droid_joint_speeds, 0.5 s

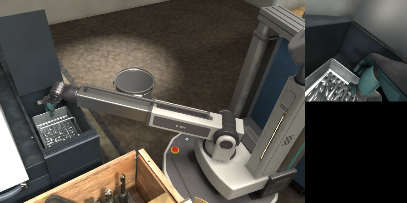R joints 30 95 309 -20 -66 49, 797 -479 419, 11 9 -99, 28 -96 -5, 35, tips 15 23 122, 21 72 123, 5 72 123, -12 70 119, -27 83 106. Torso joints 51. Camera 708 667 1455, -30 -69 -66, -94 34 6

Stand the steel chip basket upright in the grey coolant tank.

[-0.07, 0.24, -0.022, -0.01, -0.25, -0.01, 0.35, 0.000, -0.019, 0.000, 0.000, 0.017, 0.000, 0.001, 0.018, 0.000, 0.000, 0.024, 0.000, 0.000, 0.014, -0.005, 0.000]
